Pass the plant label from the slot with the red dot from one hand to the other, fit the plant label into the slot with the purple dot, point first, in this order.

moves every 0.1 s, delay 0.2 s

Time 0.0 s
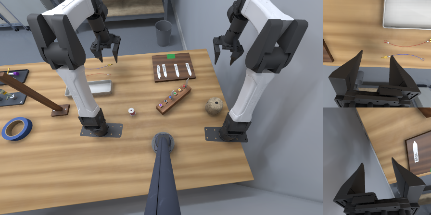C565 R580629371499600499400499505075 L432631377501600499400501504075

hold
R497499499501498502500 L505500501502501501500
R493497498502494504493 L514500502504503501495
R489494495503490507500 L526500502508506502500
R484489493505485509491 L539499501512510502497
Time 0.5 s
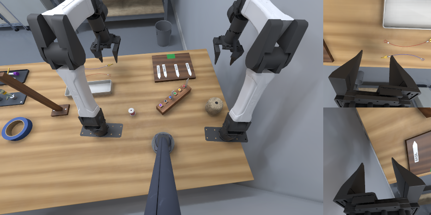C565 R579629371498600499400498503075 L433631377500600500400500505070

R480485492507482511500 L549497499515513501500
R478484493508481511495 L555495497517514500496
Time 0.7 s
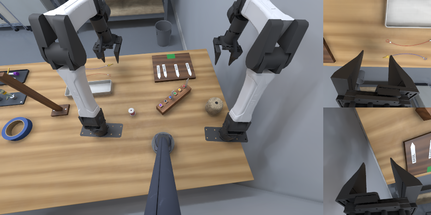C565 R578629370494600500400494498064 L438632377500600504400499509067

R479484492509480512500 L557495494517514499500
R480484491509480512496 L557496492517513498496
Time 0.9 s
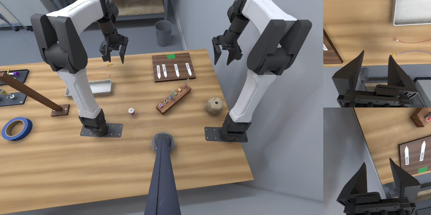C565 R574626369488599503402488487059 L447632377500599512401498517063

R480485491509480511500 L557496488516513496500
R479485491510481511495 L558493484516513495497
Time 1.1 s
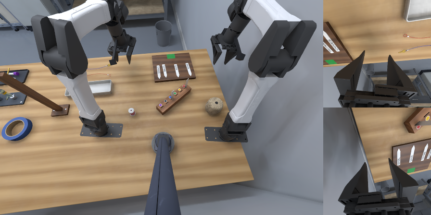C565 R571624367481598505405482476055 L457631376502598522403497525059

R479485492510481511500 L557491480516514494500
R479485491511481511496 L556489478516514493496
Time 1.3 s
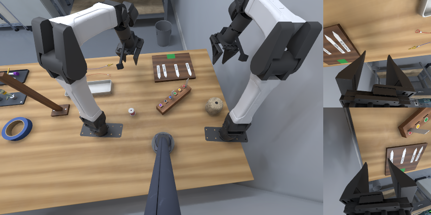C565 R568622366474596507409478464050 L466631375506595530405496532056

R479485492511480511500 L554490474515513491500
R479485490512480511495 L553491470515513490495
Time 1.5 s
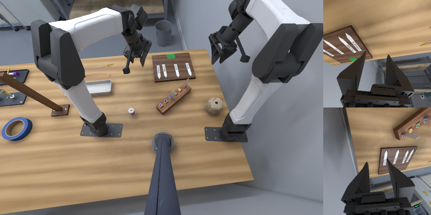C565 R565619364467594509415474454046 L476629371513592538408496540052

R479485490512481511500 L551491465514513489500
R480486488512481510496 L548491461513513488496
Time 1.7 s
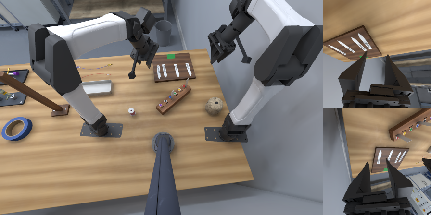C565 R561617363460591510422472443041 L485628367521588544411498546047

R480487488512482510500 L547492461512513487500
R480487489513482510500 L548494463511514487500
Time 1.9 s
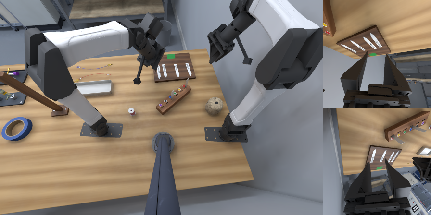C565 R558615361454588511430472434037 L494627361529582548415499553043

R482488490512484509500 L550502469511514489500
R485489492510486508497 L551511475511513492495
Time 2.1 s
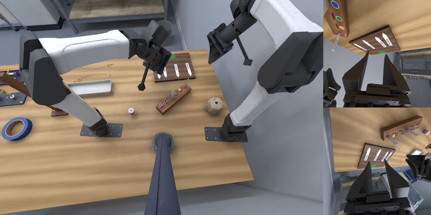C565 R555613359448584512439473425037 L502626354539577551420501560043

R489491493508489506500 L546516481511511494500
R491493495507492505500 L540519487509509496500
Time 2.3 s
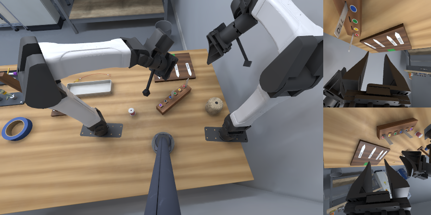C565 R552611358443581512448475419034 L511626349549571551426503567038

R494495495505494504500 L529519491507507498500
L520516493
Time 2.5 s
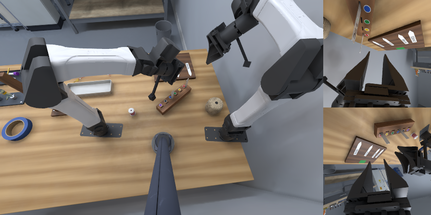C565 R551609357439579512453477415034 L519628346555565553430501571038

L511512495503503500500
L505509497
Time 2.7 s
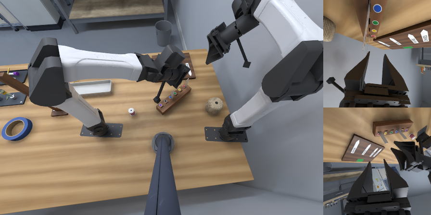C565 R550609357438577512456478413034 L524630345558562553433500574038

hold
hold
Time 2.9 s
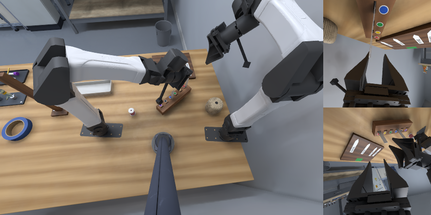C565 R550609357437577512456478413034 L525631344559561553434500575038

L501506499500500501493
L505506499501499499500
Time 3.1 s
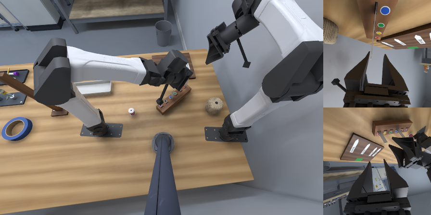C565 R550609357437577512456478413034 L526631344559561553434499575038

L510506499502498496491
L515507498502498494500
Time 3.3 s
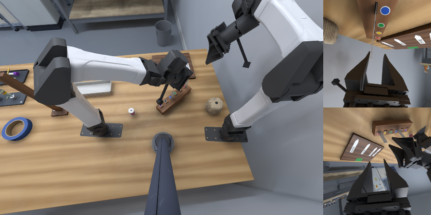C565 R550609357437577512456478413034 L526631344559561553434499575031

L517509499503498493495
L515513503504498494500
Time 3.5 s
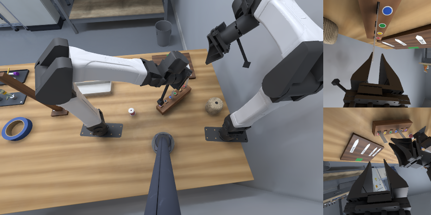C565 R550609357437577512456478413034 L528632344560558554433500574022

L511516507
L507516508503499498500
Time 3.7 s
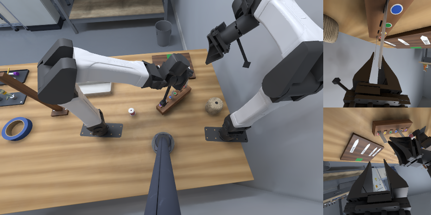C565 R550609357437577512456478413034 L531632344562555556432502574017

L504514506
L501512504
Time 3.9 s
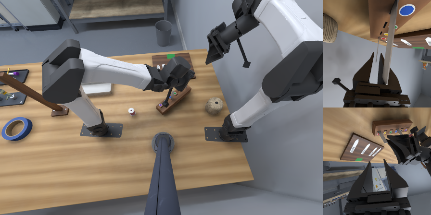C565 R550609357437577512456478413034 L533634345563552557432502573017

L500509503501500501497
L499506503500499501497
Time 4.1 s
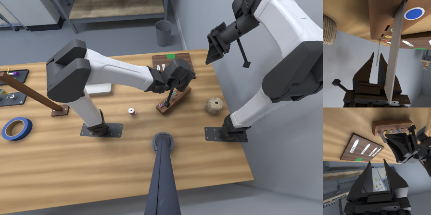C565 R550609357437577512456478413034 L534636346564551558432502573017

hold
hold
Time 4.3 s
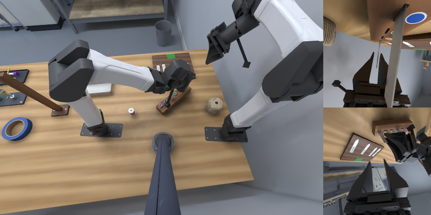C565 R550609357437577512456478413034 L534636346564551558432502573014

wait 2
L500499503499499499495
L502493503498499497486
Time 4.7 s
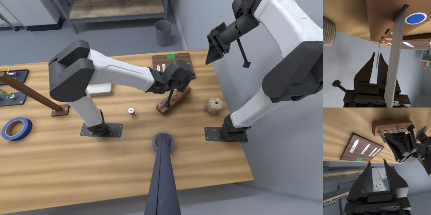C565 R550609357437577512456478413034 L534636346564551558432502573014

L503492502498499497500
R497498498 L503491502
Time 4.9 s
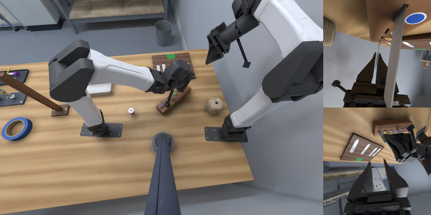C565 R550609357437577512456478413034 L534636346564551558432503573000

R492495497502496502500 L503485502
R486491495504492503500 L503478502
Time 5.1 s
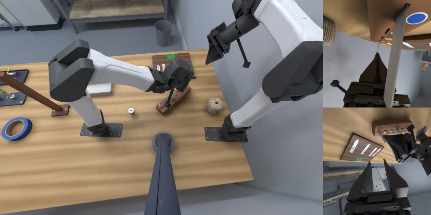C565 R550609357437577512456478413034 L534636346564551557432504573001

R477488491506486504500 L502471501500500498500
R470487487508482505497 L499467500501502499500
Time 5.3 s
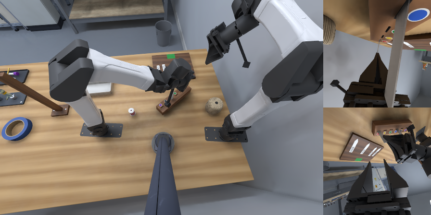C565 R548609356436576511459478411034 L534634347564551557432504573001

R466486484509480506500 L488469497500506500500
R464485482509479507500 L476472493499510501500
